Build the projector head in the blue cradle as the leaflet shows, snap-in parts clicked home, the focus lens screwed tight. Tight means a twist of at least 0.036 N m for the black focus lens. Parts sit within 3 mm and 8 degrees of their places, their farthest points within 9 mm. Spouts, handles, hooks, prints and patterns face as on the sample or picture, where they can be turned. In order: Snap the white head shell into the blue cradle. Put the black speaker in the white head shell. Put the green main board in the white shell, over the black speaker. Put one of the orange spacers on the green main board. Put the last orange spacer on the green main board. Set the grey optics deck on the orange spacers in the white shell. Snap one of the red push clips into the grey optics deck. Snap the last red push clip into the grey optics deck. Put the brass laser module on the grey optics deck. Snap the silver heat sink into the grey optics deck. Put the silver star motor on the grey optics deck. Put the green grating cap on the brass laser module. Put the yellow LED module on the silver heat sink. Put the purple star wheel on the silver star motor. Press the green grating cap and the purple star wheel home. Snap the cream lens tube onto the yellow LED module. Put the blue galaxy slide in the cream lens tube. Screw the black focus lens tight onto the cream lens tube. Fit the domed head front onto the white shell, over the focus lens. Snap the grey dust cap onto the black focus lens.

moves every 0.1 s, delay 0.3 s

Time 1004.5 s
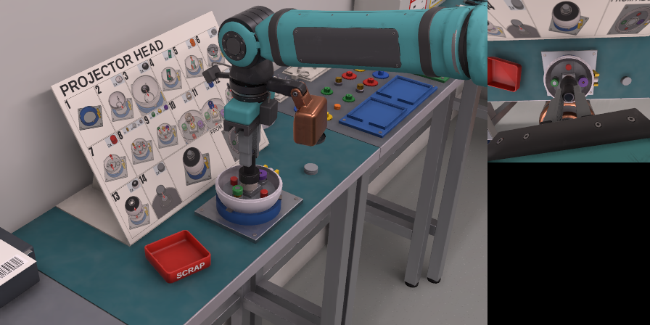C533 R503675517500600500544500590021

R501500500500500500510
hold
hold
hold
R501498499500494500500
R500498499500484500500
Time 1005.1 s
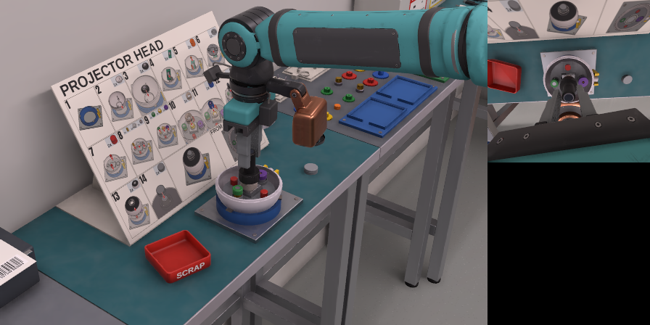C533 R503676517500600500545500589031

R500498499500468500500
R500499499500453500500
R501499500500442500500
R501499500500437500500
R501499500500436500500
